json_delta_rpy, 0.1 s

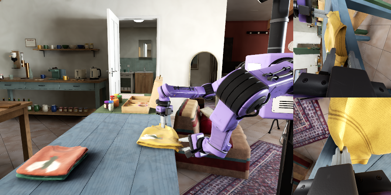R 557 -149 815, 0 0 -100, 66 75 0, 4. L 430 84 811, 65 -68 -34, -24 24 -94, 33. Base. Camera 393 960 1197, 24 -95 -19, -97 -24 0

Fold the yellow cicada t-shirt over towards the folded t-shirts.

{"right": {"grip": 0.01}, "left": {"grip": 0.30}}
